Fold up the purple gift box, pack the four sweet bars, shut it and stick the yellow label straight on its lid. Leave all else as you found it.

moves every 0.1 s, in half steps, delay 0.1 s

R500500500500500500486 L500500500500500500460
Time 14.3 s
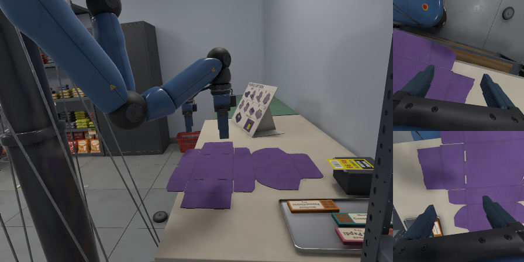C516 R516557431500600500505500600094e454522386 L484577528500600500505500600094e428533473

R505508487500502498500 L511500488500500498460
R512522468499504496500 L532502473499502498460
R520540447500506494500 L553504454499504496460
R529556429498508491500 L571506440500504494460
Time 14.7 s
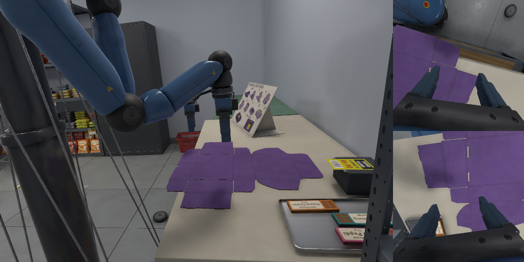C516 R518560426502600500507500600080e453523385 L488578525501600500506500600067e428533473

R533562418499510489500 L580508430500504492460
R532562415499510487500 L582508428498504491460
R531564417499510487500 L582508428498504491460
R533564418497510489500 L584506431498504491470
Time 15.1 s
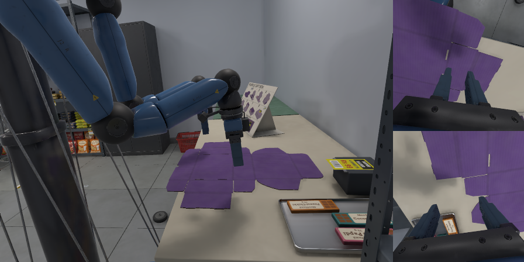C516 R524572411509600499514500599080e448527376 L503579511506600499509500600030e431533473

R529554427499508489500 L584506429498504491500
R523542444498506491500 L584508429498504491500
R513526464498504493500 L584508429498506491500
R506510485 L582506430498506491500
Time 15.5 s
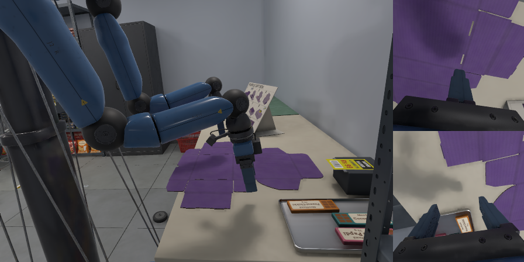C516 R530584395516599497520500598080e446529371 L522581496511599498512500599000e439532473

L582506430498504491500
L584506431498504491500
L584506429498504491500
L584506429498504491500
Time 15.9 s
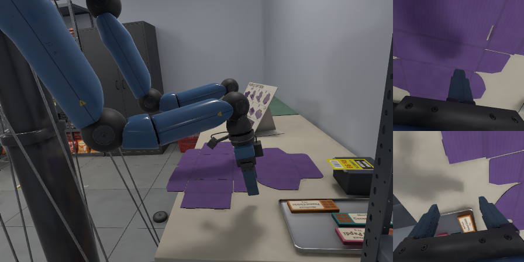C516 R531585393517598496520500598080e445529370 L540583480517599497516500599000e451529472

L584506429498504491500
L584506431498506491500
L574506438500504492500
L558504451500502494500
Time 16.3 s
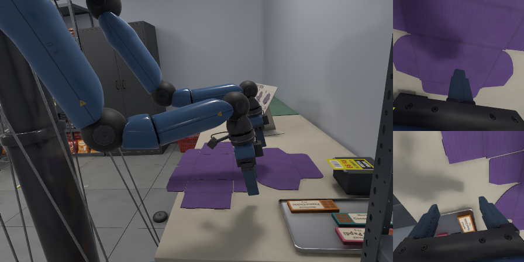C516 R531585393517598496520500598080e445529370 L558585464522597495519500598000e465523468

L535500470499502496500
L513498489499502498500
hold
hold
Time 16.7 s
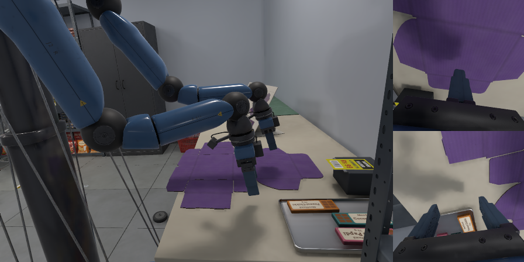C516 R531585393517598496520500598080e445529370 L567585457525597495521500598000e473519466

hold
hold
hold
B498505500
B496513501
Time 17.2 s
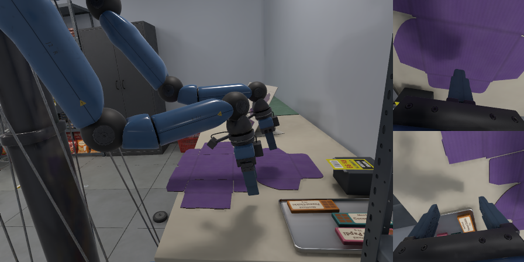C516 R531585393517598496520500598080e445529370 L567585457525597495521500598000e473519466

R497498503 B493522502
B491529503
B489536503
B487541504
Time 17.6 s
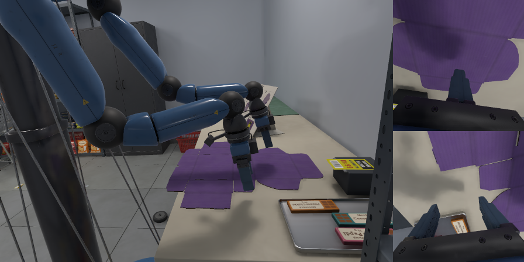C516 R529586402517598497520500598080e443529379 L564585466525597495520500598000e470519475

B486545504
B485546504
B485546504
B485546504
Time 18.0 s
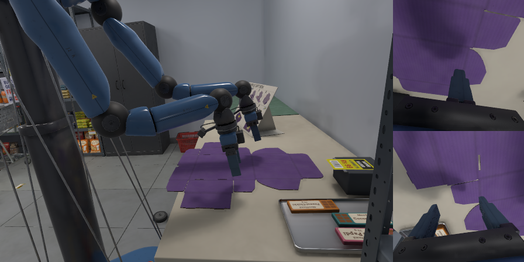C516 R524585424517598496519500598080e438529399 L558585489525597495519500598000e464519495

B486544504
B488539504
B490533503
B492527502
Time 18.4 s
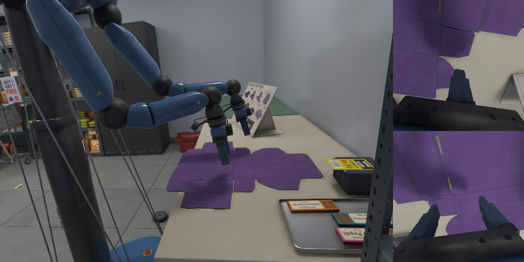C516 R519585443517598496518500598080e433529419 L553585508525597495518500598000e458519515

B494519501
B497510501
hold
R502500494502500501500
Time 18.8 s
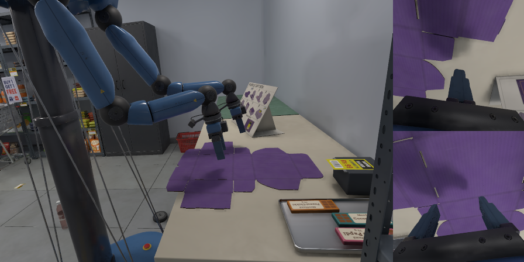C516 R516585455517598496517501599080e431529428 L549585520525597495517500598000e455519525

R501500496
R500500500
hold
hold
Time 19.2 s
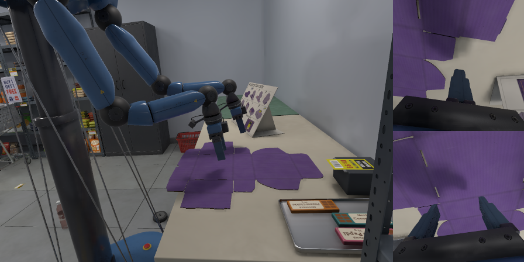C516 R516585454517599497517500599080e431529428 L550585519525597496517500598000e455519524

hold
hold
hold
R501520498 L501514498
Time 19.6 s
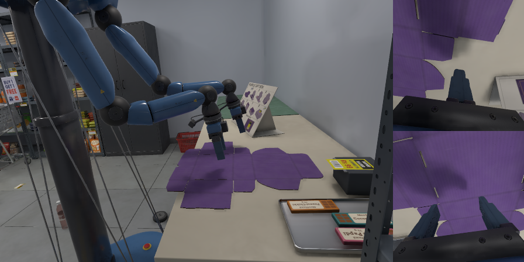C516 R516585454517598497517500599080e431529428 L549585520525597495517500598000e455519525

R501540498 L501530498
R501554498 L501544498
R501558498 L501552498
R499554498 L499548498
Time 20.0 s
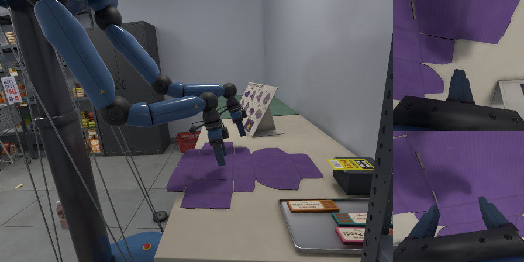C516 R516593454517599497517500599080e431529428 L550591519525597496517500598000e457518524

R501542498 L501534498
R500536500 L501518498
R498530499 L498506499
R498520499
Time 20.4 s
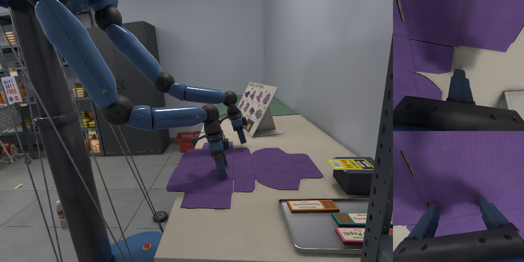C516 R516603454517599497517500599080e433528428 L550599519525597496517500598000e460516524

hold
hold
hold
hold
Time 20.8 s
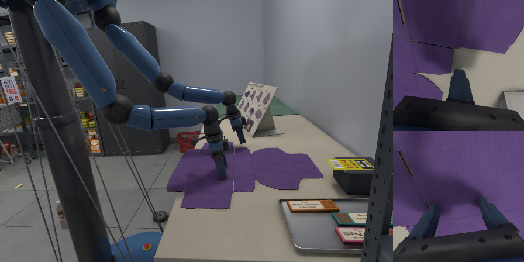C516 R516603454518598497517500599080e433528428 L549599519526597496517500598000e459516524

hold
L506502502
hold
hold
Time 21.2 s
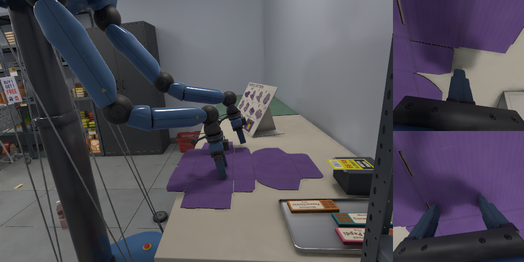C516 R516603454517598497517500599080e434528429 L549599519526597496517500598000e460516524

L504502499
hold
L504504499
R498524499 L504516501
R498526499 L504528501
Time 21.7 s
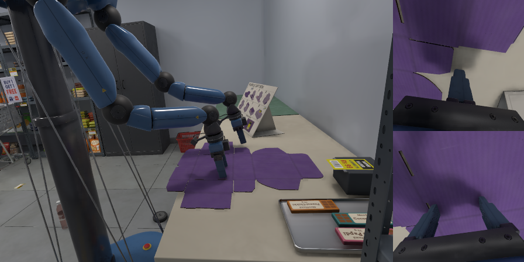C516 R516603454517598497517500599080e433528429 L550599519526597496517500598000e460516524

L503526497
L503516490
L501508482
L500506477500502500500
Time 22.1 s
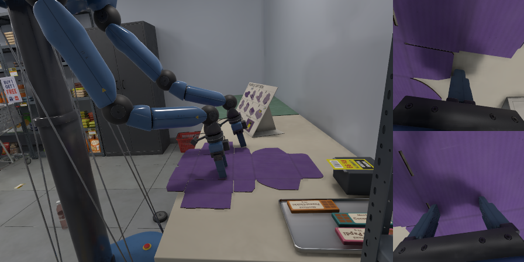C516 R516603454517598497517500599080e434528429 L550604518526597496517500599000e463514524

L500504479
L501500482
L501494484
L501488484
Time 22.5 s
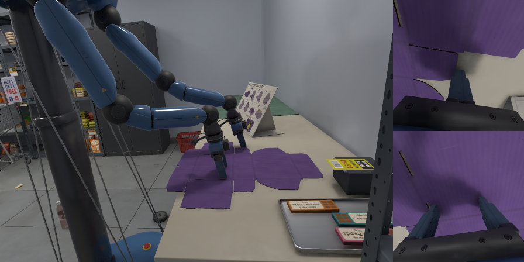C516 R516603454517598497517500599080e434528429 L549603516526596497518498598000e462515523

L499482483
L499476481
L499472477
L498470472
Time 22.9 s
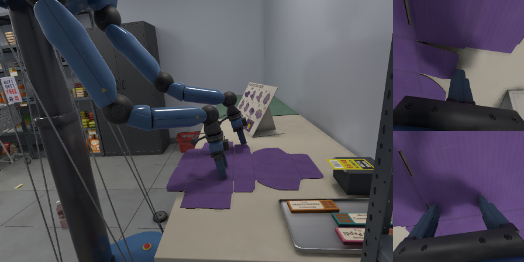C516 R516603454517598497517500598080e434528429 L549599516526596497518498598000e459517522

L496468465
L495470459495500503500
L495478453486502504500
L491488445478506504500
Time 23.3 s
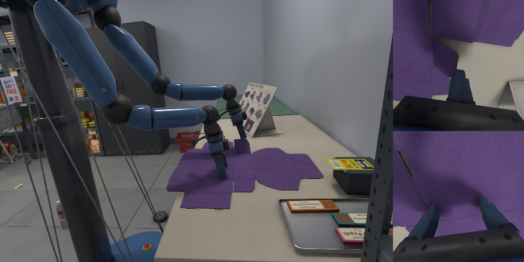C516 R516603454518598497517500598080e434528429 L548589510526597496518499598000e456519521

L481502442482504505500
L474510440490502507500
L478516439494502507500
L486520442496502505500
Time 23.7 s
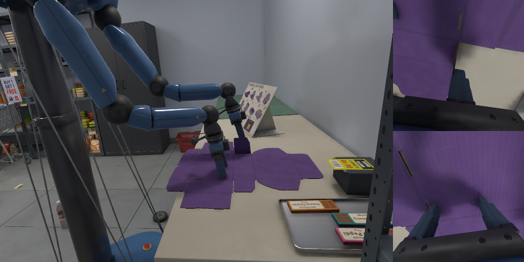C516 R516603454517598497517500598080e434528428 L545588499523596485520510597000e454520519

L492528448496500505500
L496534455496500505500
L499538466498500508500
L501536475498502506500
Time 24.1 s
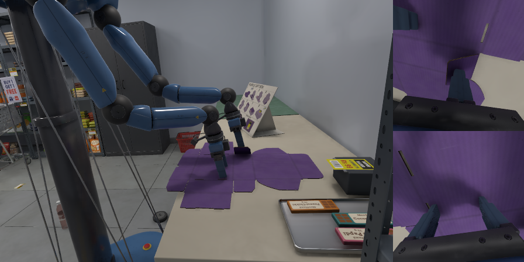C516 R516603454517598497517500598080e434528429 L541593486519597482520514597000e455519515

L503532484496502505500
L501528490496500505500
L503518497
L502508499499500502500
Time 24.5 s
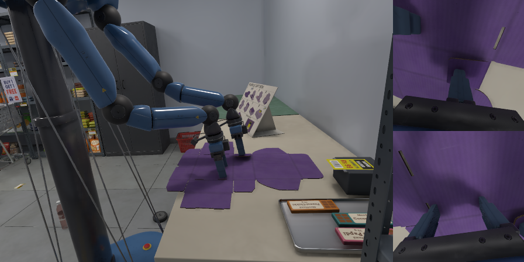C516 R516603454517598497517500598080e434528429 L540600482515597480520516596000e460515512

hold
hold
hold
hold
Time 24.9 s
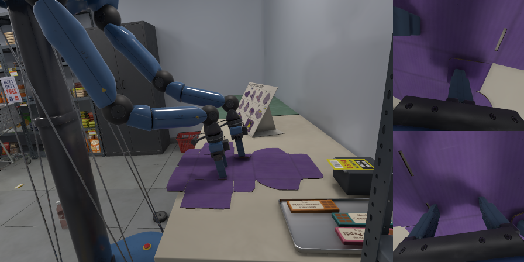C516 R516603454517598497517500598080e434528429 L540600482514597480520517596000e461514512

L506504502
L506506502
hold
hold
hold
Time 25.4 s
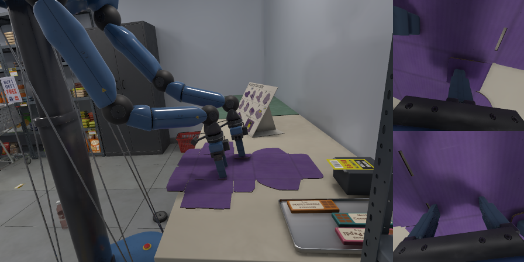C516 R516603454517598497517500598080e434528429 L540601482514597480520517596000e461514512

L487490500
L465476504
L443468517
L431466530502500499500
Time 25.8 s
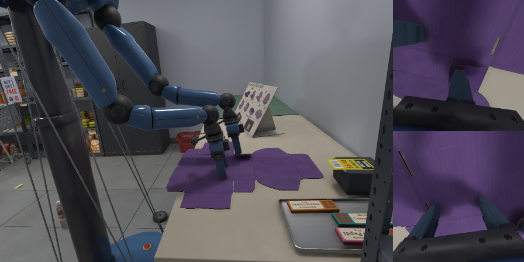C516 R516603454517598497517500598080e434528429 L537598483514597480520517596000e455519514

L431480551505500497500
L438496569507498496500
L444504577507498496500
L443506579507498496500
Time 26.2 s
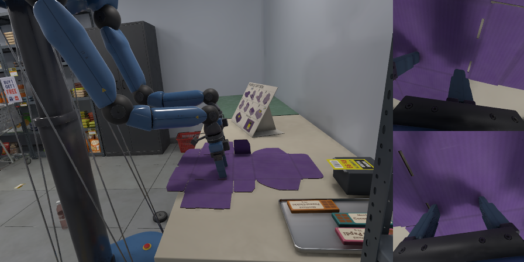C516 R516603454517598497517500598080e434528429 L520592495518597484520512597000e434529520

L443506579510498495500
L443506579510498495500
L446506578508498494500
L446508578507498496500
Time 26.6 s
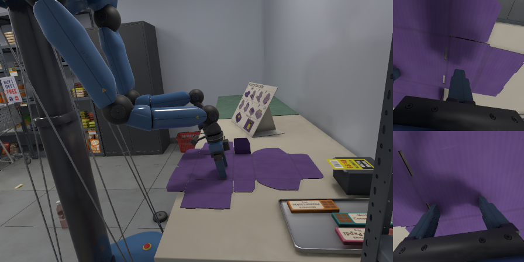C516 R516603454517598497517500598080e434528429 L507593513523597490519505598000e417533525

L443518573507498496500
L442530564507498498500
L452536544
L465534525
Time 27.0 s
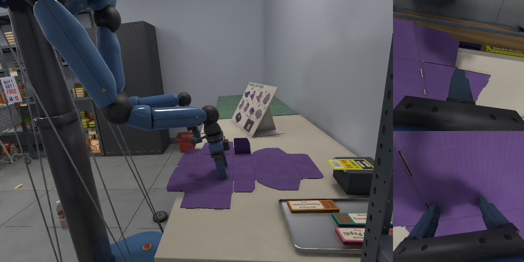C516 R516603454517598497517500598080e434528429 L493597528525597495518500598000e401533526

L482522511
hold
hold
L504504499500500500500
hold
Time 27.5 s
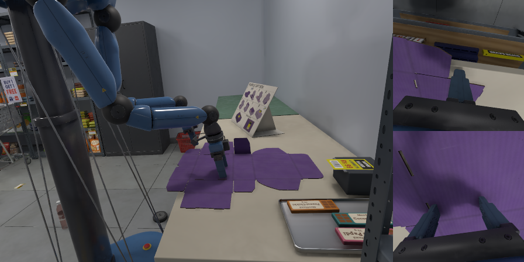C516 R516603454517598497517500598080e434528429 L489600530526597495518500598000e396533525

L504502501
L504502501
L506512502
L506522502
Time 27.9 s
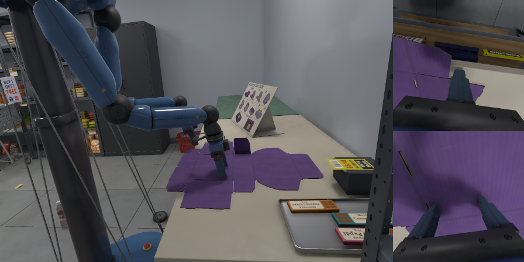C516 R516603454517598497517500598080e434528429 L489601530526596495518500598000e396533525

L505520497
L503512490
L501506482
L499504477499502502500
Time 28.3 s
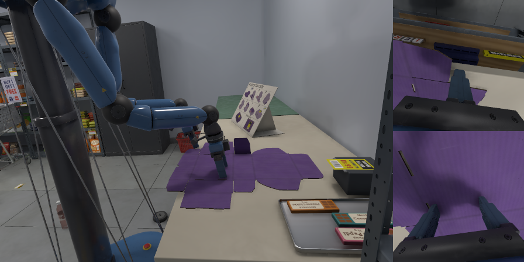C516 R516603454517598497517500598080e434528429 L490604529526596496517500598000e397533525

L499502481
L502498486
R504502499500500500500 L506502502500500500500
hold
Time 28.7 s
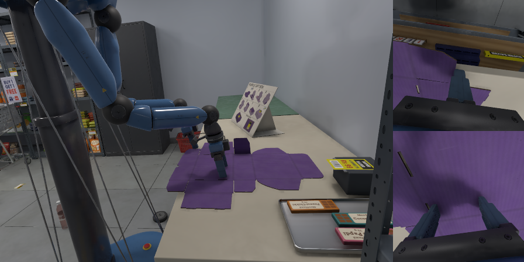C516 R516603454517598497517500599080e434528429 L489603527525597496518499598000e396533526

hold
L502502501
hold
R500508500
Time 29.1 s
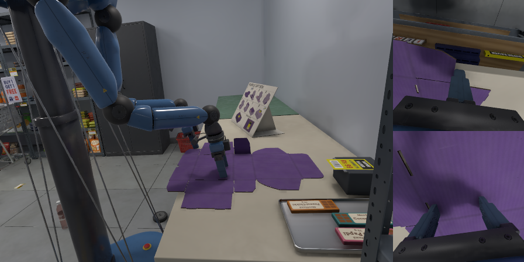C516 R517603453517598497517500598080e434528429 L489604527525597496518499598000e396533525

R500520500
R500526500 L501504498
L498506491498498499500
L498506487
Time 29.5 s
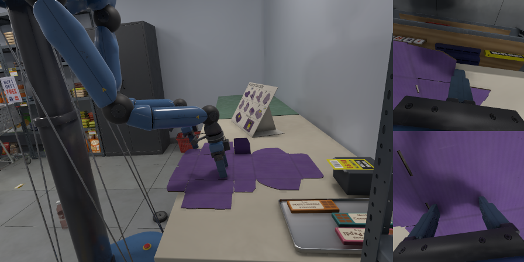C516 R517603453518598497517500598080e434528429 L489604527526596496518499598000e396532525

L498502485
L500498485
L502490486
L504482487
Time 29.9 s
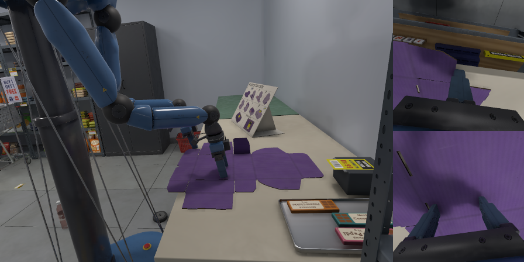C516 R517603453517598497516500599080e434528429 L488603526526596497517498599000e395532526

L504476487
L503472484
L502468480
R498526499 L502466473
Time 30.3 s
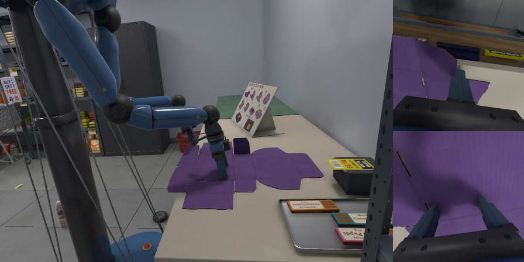C516 R517603453518598497516500599080e434528429 L488597525526596497517498598000e394532526

L499464466
L500468458491502502500
L498476451480504503500
L494488444478512504500
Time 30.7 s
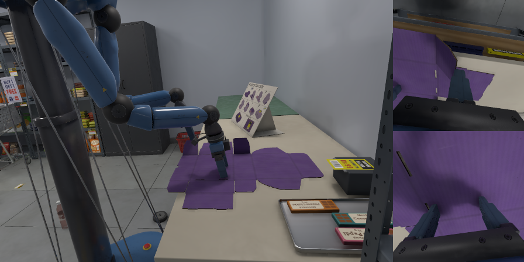C516 R517603453518598497516500599080e434528429 L487588518526596493518502598000e393532527

L487506438490524505500
L485512437501534504500
L489516438503536503500
L492522441503536503500
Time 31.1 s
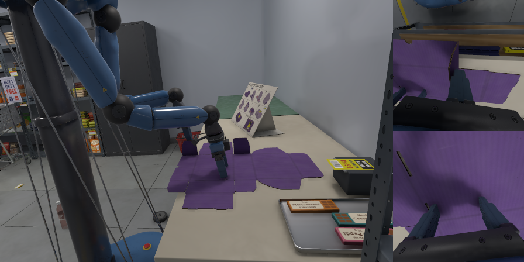C516 R517603453517598497516500599080e434528429 L484589505520597484537508593000e393532528

L494532450503536503500
L497538460501536502500
L498538470501536502500
L500534479501536502500
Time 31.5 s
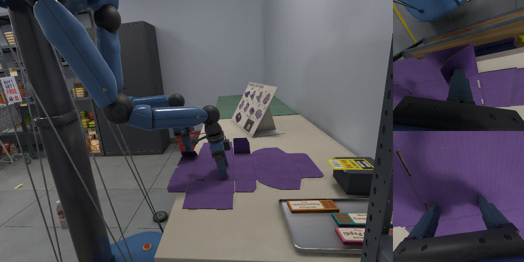C516 R517603453517598497516500599080e434528429 L482596495514597482560506579000e397533529

L501528488501536502500
L504520495502530501500
L504512499
L504504499
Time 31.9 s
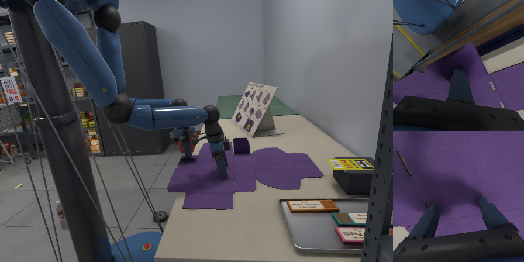C516 R517603453517598497516500599080e434528429 L481601492509598481577505564000e401533528

L504502499499500502500
hold
hold
L496496501500508500500
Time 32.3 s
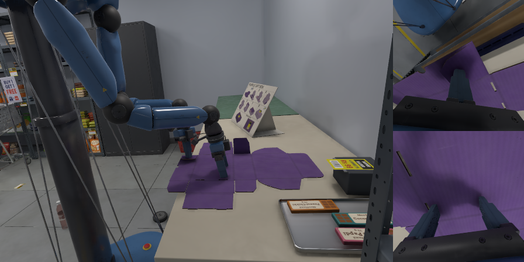C516 R517603453518598497516500599080e434528429 L481601492509598480578506563000e401533528

L485488500501518498500
L475480501501526498500
L467478499500532500500
L468482495500536500500
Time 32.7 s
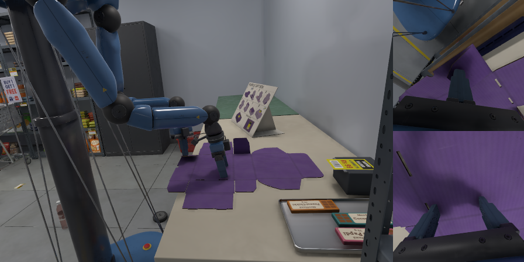C516 R517603453517598497516500599080e434528429 L477598492508598480585504553000e398533529

L469490491501536498500
L472496488501536498500
L473502484500536500500
L476508483500536500500
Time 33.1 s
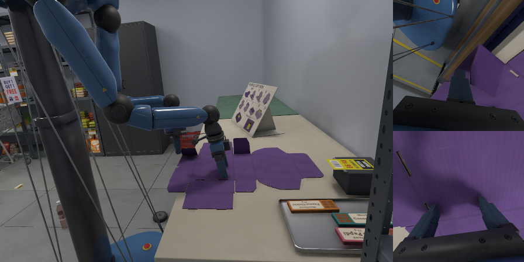C516 R517603453518598497516500599080e434528429 L469595490504598479596503528000e394532531

L480512482501536498500
L487518486501536498500
L495522490500534500500
L504524495498528499500
